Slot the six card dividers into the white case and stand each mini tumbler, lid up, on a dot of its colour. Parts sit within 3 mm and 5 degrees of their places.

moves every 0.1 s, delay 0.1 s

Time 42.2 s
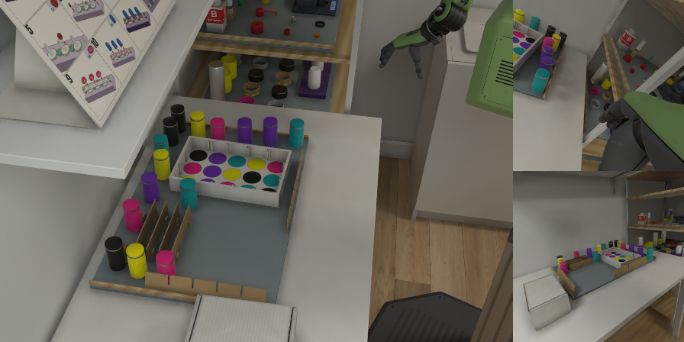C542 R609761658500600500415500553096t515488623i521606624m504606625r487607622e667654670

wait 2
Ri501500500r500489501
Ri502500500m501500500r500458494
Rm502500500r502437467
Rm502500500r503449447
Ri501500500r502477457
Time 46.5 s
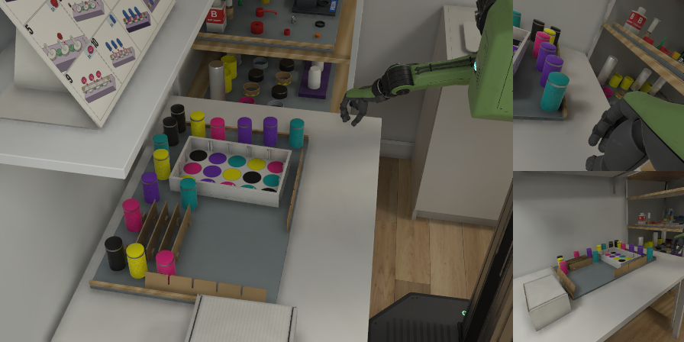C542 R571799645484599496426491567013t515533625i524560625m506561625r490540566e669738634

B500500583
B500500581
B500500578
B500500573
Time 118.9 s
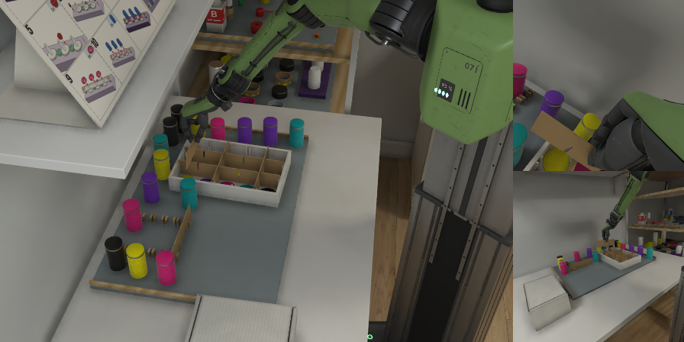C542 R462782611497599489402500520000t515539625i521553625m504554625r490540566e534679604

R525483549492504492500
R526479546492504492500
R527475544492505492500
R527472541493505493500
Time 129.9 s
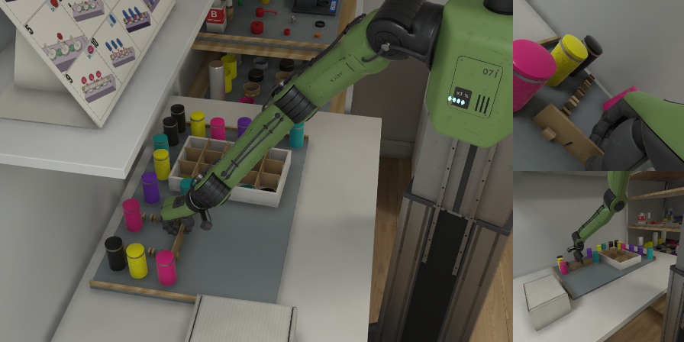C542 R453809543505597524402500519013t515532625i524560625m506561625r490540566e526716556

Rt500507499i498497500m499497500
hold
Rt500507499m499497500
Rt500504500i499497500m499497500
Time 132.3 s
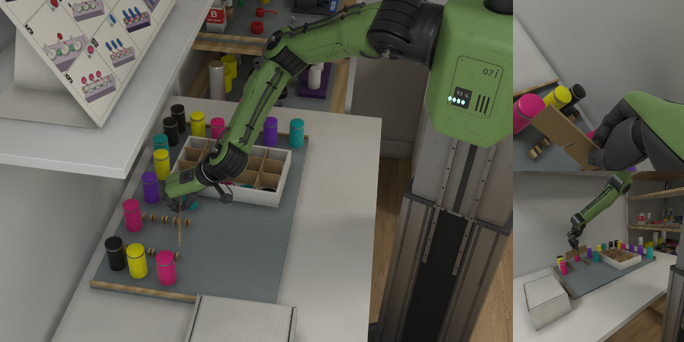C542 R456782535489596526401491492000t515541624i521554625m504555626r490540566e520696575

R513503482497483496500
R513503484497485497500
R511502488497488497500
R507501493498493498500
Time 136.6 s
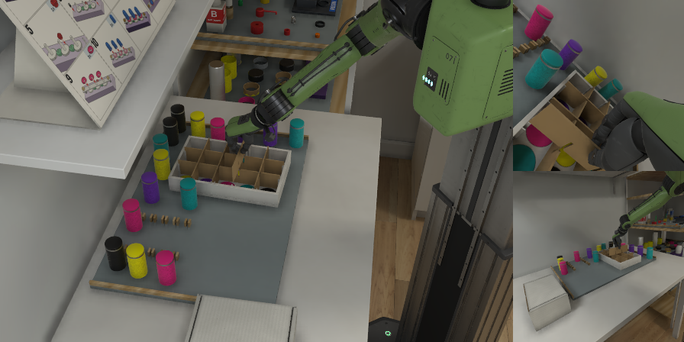C542 R491794605503598520403498524000t515541624i521554625m504555626r490540566e572706609

R500503501
R500502501501500499500
R499502499502500498500
R499503498502500498500
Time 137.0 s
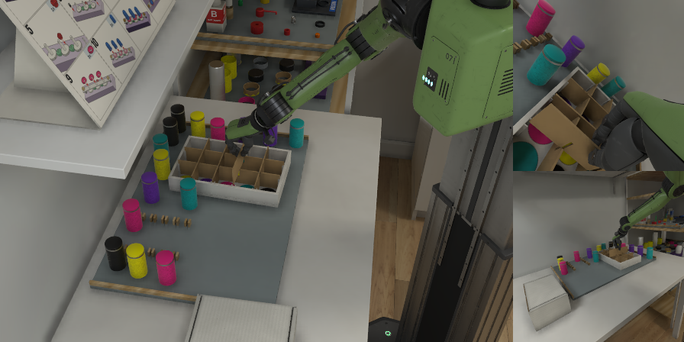C542 R491796605504598521403499524000t515541624i521554625m504555626r490540566e572707609

R499503498502500498500
R499502499
hold
hold
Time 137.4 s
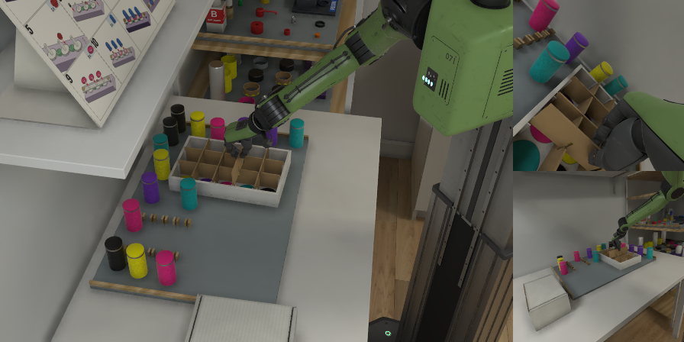C542 R491797605506597524403500524000t515541624i521554625m504555626r490540566e571710606

hold
R501502499
R501504499500499499500
R500508500
R500511500500500499500
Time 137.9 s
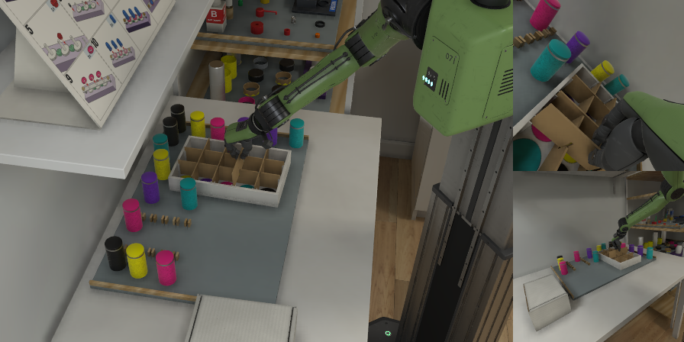C542 R491799605507597524403501524000t515541624i521554625m504555626r490540566e571711605

R501514499500500498500
R501515499
R501513499
R500509500500500499500
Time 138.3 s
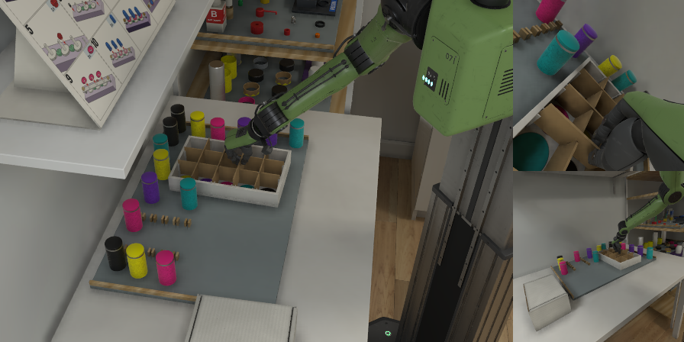C542 R491805604509597523403503523000t515541624i521554625m504555626r490540566e570715601

hold
R500501500
hold
hold
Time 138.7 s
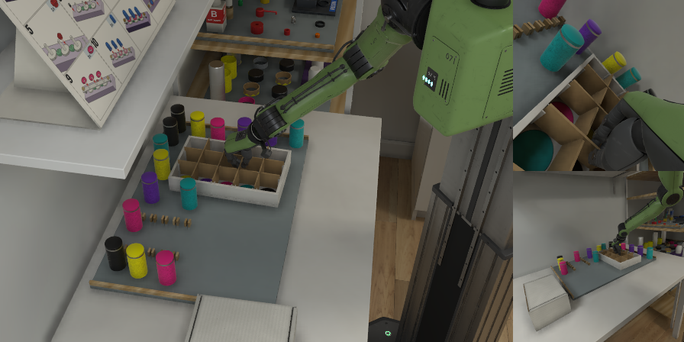C542 R491806605510597523403504524000t515541624i521554625m504555626r490540566e570715600

Rt500501500i500499500m500499500
R501499500t501500500i500499500m500499500
Rt500499500i500501500m500502500
Rt500498500i500503500m500503500
Rt500497500i499504500m500504500
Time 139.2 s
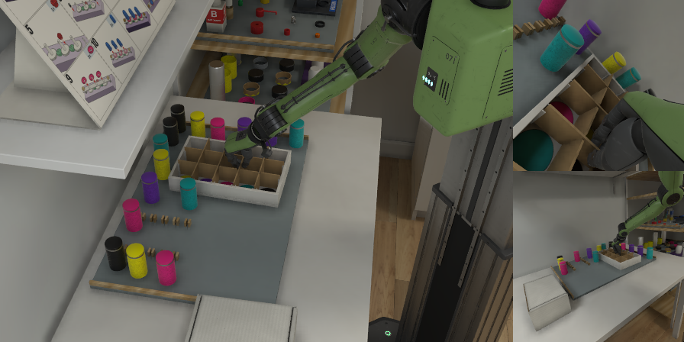C542 R492806605510597523403504524002t515539625i521555626m504556626r490540566e570715600

R499497499t500492500i500508500m500508500
R498484499502500501500t500484500i501516500m501515500
R496470498504499501500t500477500i502521500m501521500
R490463487504497501500t500479500i502520500m501519500
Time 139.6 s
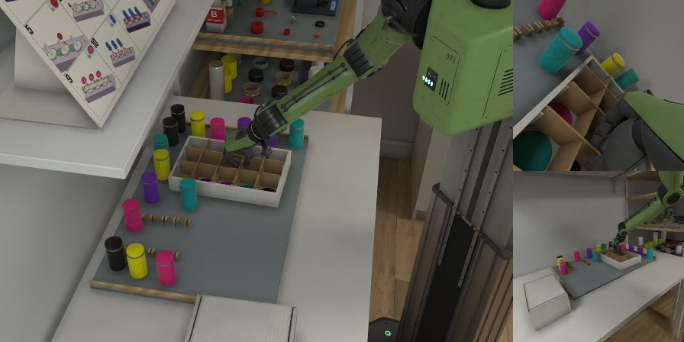C542 R491801604509596525403503523025t515528625i521568626m505568626r490540566e570712604

R483465474504495501500i502512500
R475476460503493499500m501505499
R469489451502490498500
R467500446500488497500
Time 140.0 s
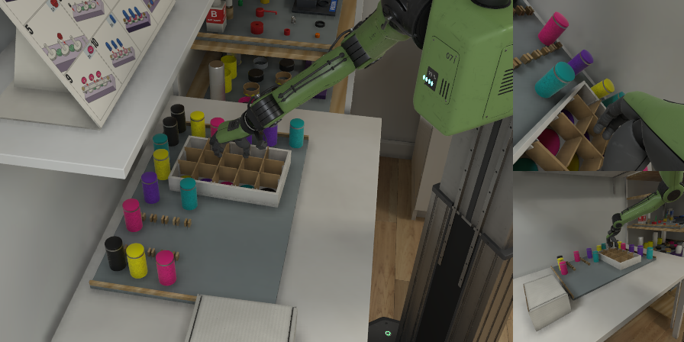C542 R484790595506595530401501517057t515511625i523583626m505583626r490540566e568712603

R467505445498488498500
R469506445497487498500
R471505444498486499500
R473504443498486499500
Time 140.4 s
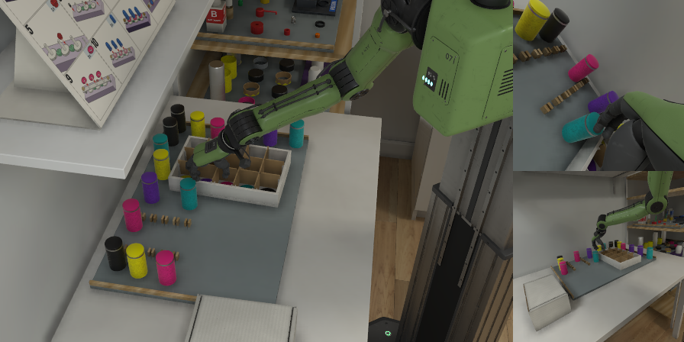C542 R469791570504595530400505497058t515510625i523583626m506584625r490540566e557725580

R474503442498486500500
R476502441498485500500
R478500441498485501500
R479498441498485502500
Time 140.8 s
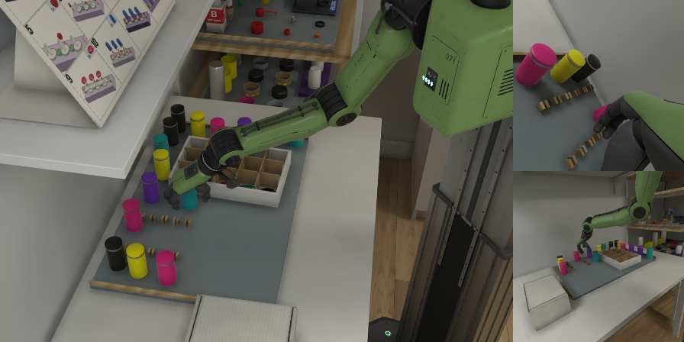C542 R459792548500596528403506479058t515510625i523583626m506584625r490540566e550728566

R481497441498486502500
R483496440498486502500
R485498444499486503500
R490505456499489503500
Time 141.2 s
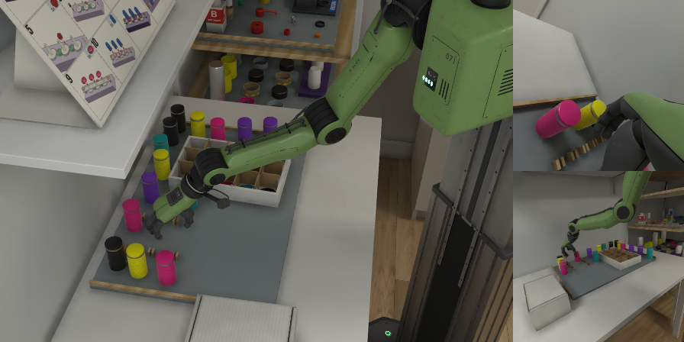C542 R449791521491597524410502456058t515510625i523583626m506584625r490540566e540726545

R495510471499493502500
R498508486500496501500
hold
hold
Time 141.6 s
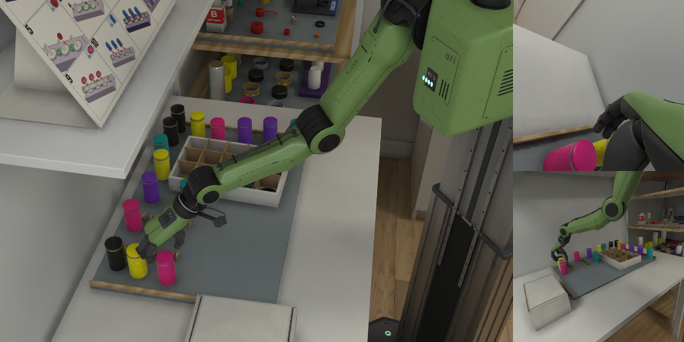C542 R447794510486596523415500447058t515510625i523583626m506584625r490540566e537724539

hold
R501507500t500506500i500495500m500495500
R501513500
R501515500500500500500t500506500m500495500
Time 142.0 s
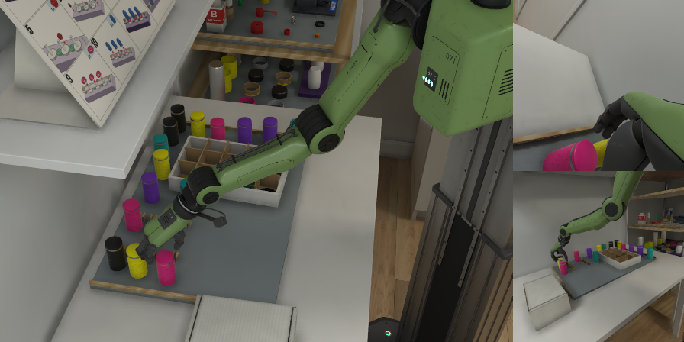C542 R447796510486597522415500447054t515513625i523581626m506581625r490540566e537724539

R500512500t500505500i500495500m500495500
R500508500500500500500i500495500m500495500
R500505500t500504500i500494500m500495500
Rt500504500i500494500m500495500
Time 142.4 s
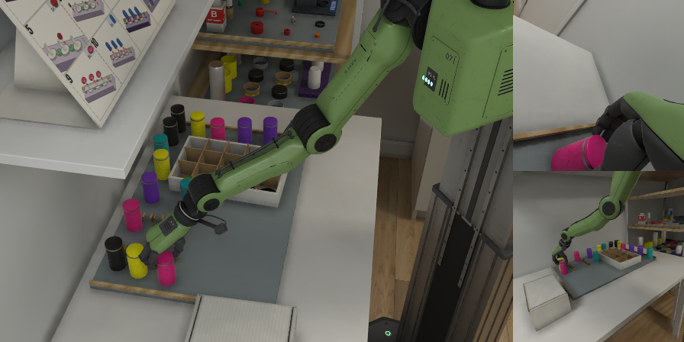C542 R447800510486597522415500447043t515518625i523576626m506576625r490540566e535723538

Rt500500499i500499500m500495500
Rt500504499i500498499m500499500r500500499
Rt501510498i500496499m500498499r500500498
Rt501515498i500494499m500497499r500500497
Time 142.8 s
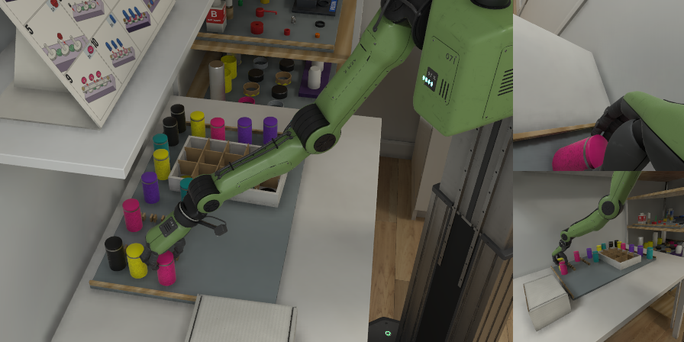C542 R447801510486597522415500447040t515518624i524573625m506573625r490540566e535723537

Ri499494499m500495498r500500497
Rt501514498i499492499m500494499r500500497
R500498500m500494498r500500497
R499489503500501500500r500500497
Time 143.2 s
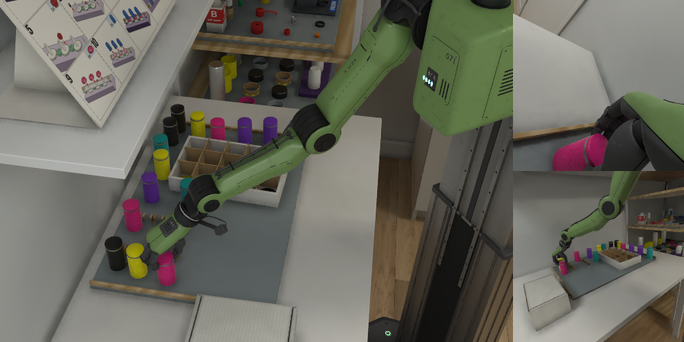C542 R447801510486597522415500447038t515520624i524573626m506573625r490540562e535723538

R500478509500503499500m500494498r500500497
R505472524500508498500
R511472540500513497500r500501497
R518478552501516496500
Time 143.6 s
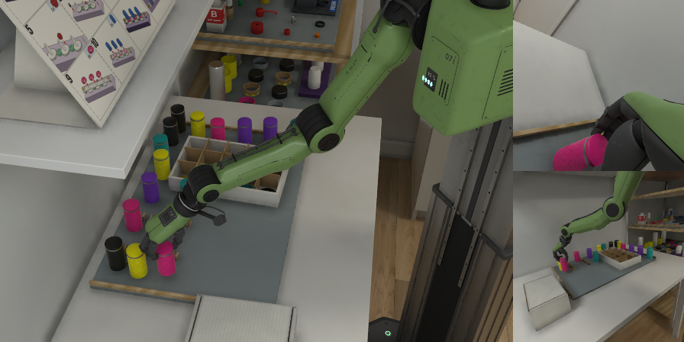C542 R448792517490597523411502454038t515520625i524573626m506573625r490540559e541727546

R522484556502517495500
R525488556502518496500r500501499
R527490556502519497500
R530492555502520497500
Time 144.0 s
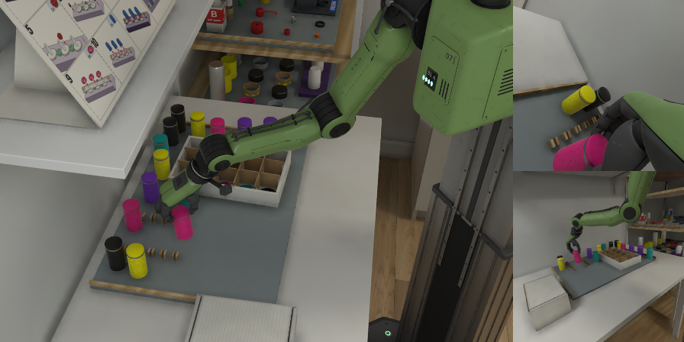C542 R459785540502597526403508478038t515520625i524573626m506573625r490542557e550728564

R531493556502520498500r500501499
R533494555503520499500
R534494553503520500500
R536493552503520501500
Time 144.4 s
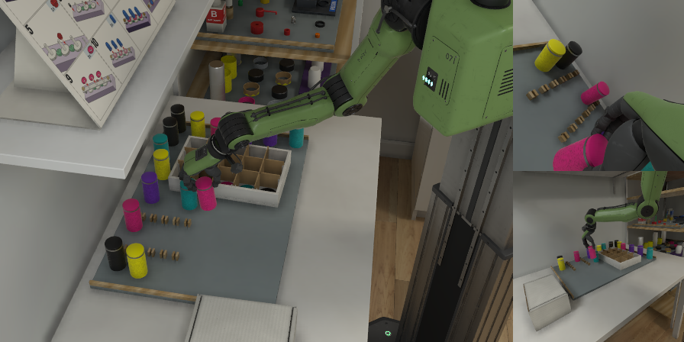C542 R473782563511596527401510507038t515520625i524573626m506573625r490543556e559724584

R538493550503521502500
R540494549503521503500
R541495549503521504500
R542497548503520505500
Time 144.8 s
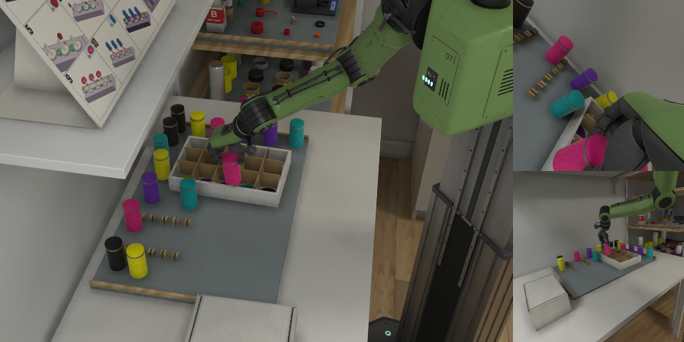C542 R487780582515595527406506533038t515520625i524573626m506573625r490543556e566716598

R543499546502520506500
R543503545501519506500
R542506544501517506500
R536507538500514505500
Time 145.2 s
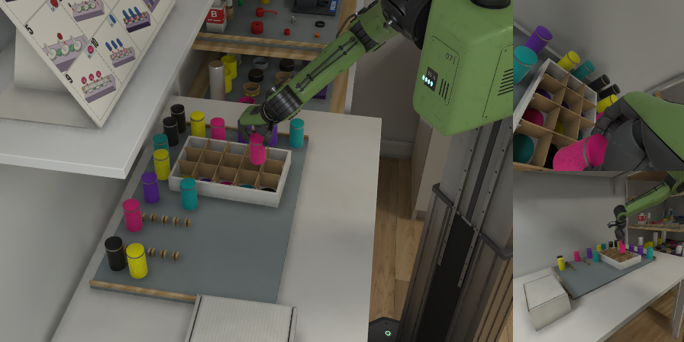C542 R507780604514596525421496561038t515520625i524573626m506573625r490543556e575697617

R527506529500511504500
R515504515500506502500
R505501504
hold
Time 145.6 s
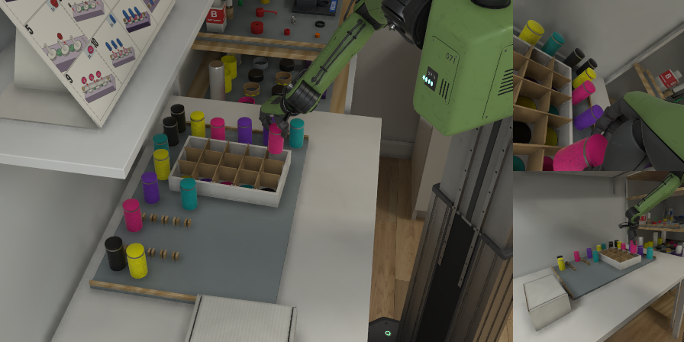C542 R517782614513597522429493570038t515520625i524573626m506573625r490543556e576691620

hold
hold
R501504499500504500500
R501508499500508501500
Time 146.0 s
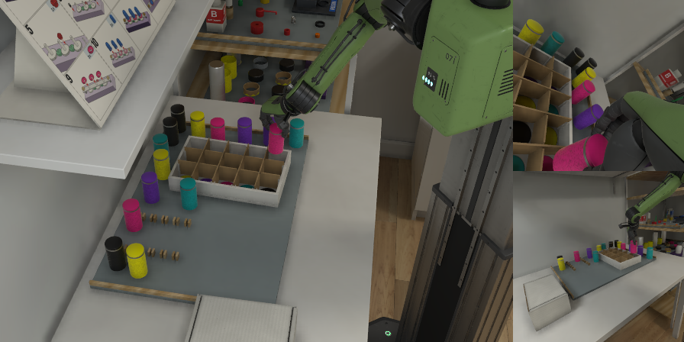C542 R517782614513597523430493571038t515520625i524573626m506573625r490543556e577693619

R500512499499508500500
R500516499499506499500
R499523500498506498500
R498529502497506498500
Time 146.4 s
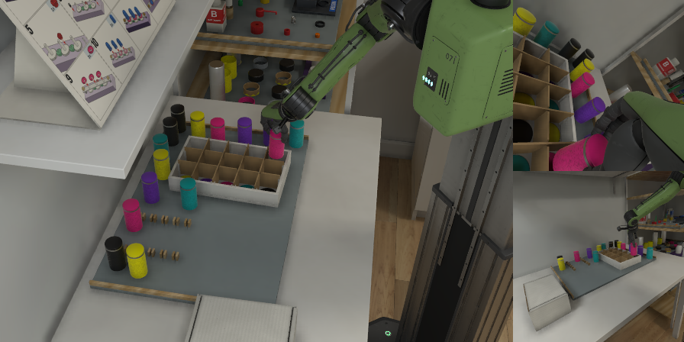C542 R517787614516597520437494577038t515520625i524573626m506573625r490543556e578699616

R498526502497504498500
R498518501498503499500
R499509500
hold
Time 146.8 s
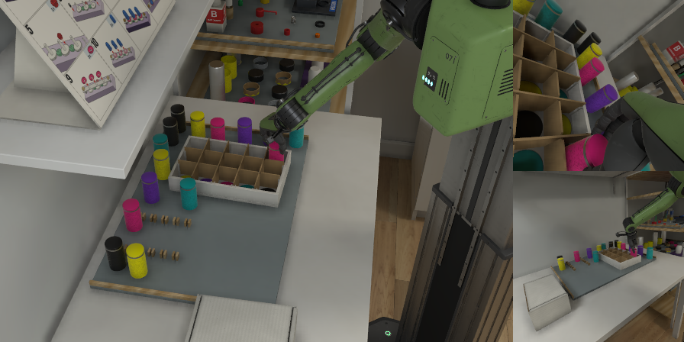C542 R517797614519597515442499582038t515520625i524573626m506573625r490543556e579708609

hold
hold
Rt501510498i499494499m500496499
R500499501t500503500i500498500m500498500
Rt500499500i500501500m500501500
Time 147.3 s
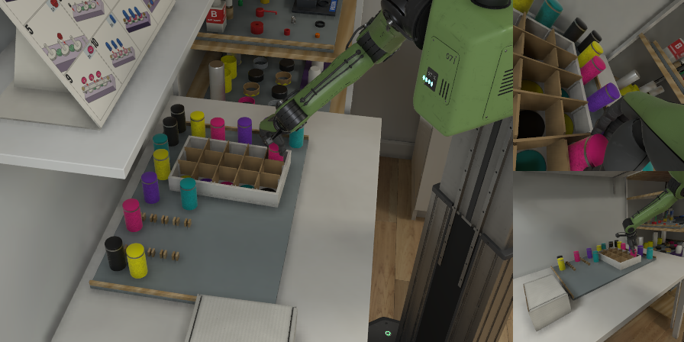C542 R516798614519597515443499582039t515519625i524573626m506573625r490543556e579708608

Rt500498500i500502500m500502500
R500499500500499500500t500497500i500504500m500504500
R500496500t500496500i500505500m500505500
R501483500501495501500t500492500i500510500m500509500r500498504
R500470500503492502500i500507500m500507500r500497506
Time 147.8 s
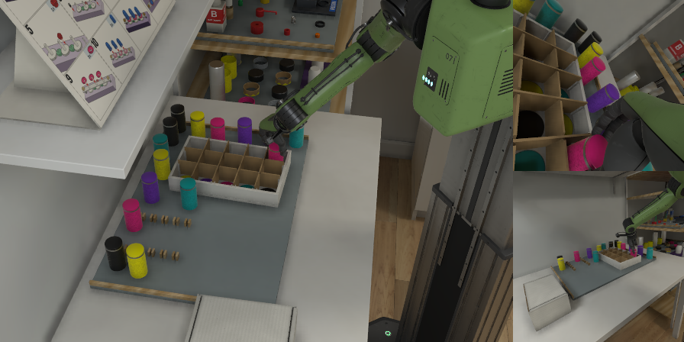C542 R516797614519597515442499581046t515516625i524577626m506577625r490543556e579708609

R491467498503493504500t500496500r500497507
R479472495502496505500r500499506
R461478492502501507500
R447481489502507507500r500501503
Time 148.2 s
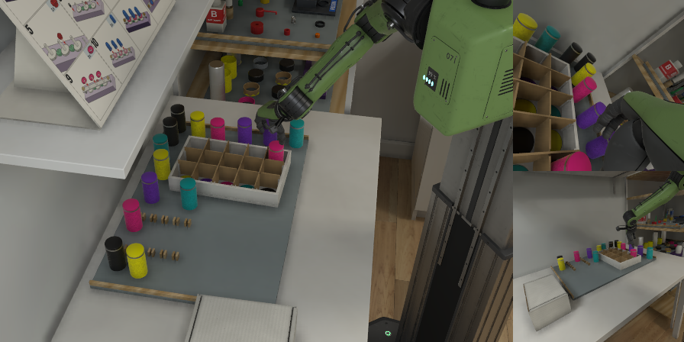C542 R510784613511597521435491575059t515510625i524583626m506584625r490539564e574699615

R441481485501510507500
R442478483499511507500
R444474481498511506500
R446471479496511505500
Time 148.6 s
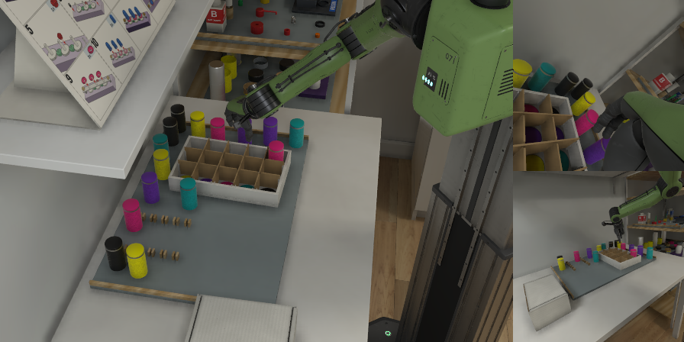C542 R489777608505598520446486583059t515510625i524583626m506584625r490540566e564707607

R449469477495510504500
R451466475494509504500
R455464473493508503500
R459463472492507502500
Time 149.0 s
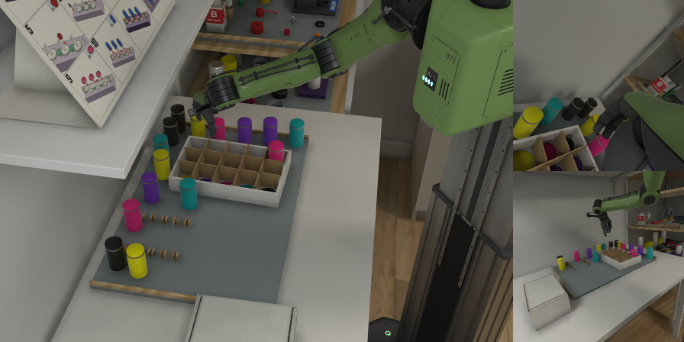C542 R467764598502599513460489591059t515510625i524583626m506584625r490540566e546712594

R466466475493506501500
R475472480494504501500
R487484488
R496494496499501500500
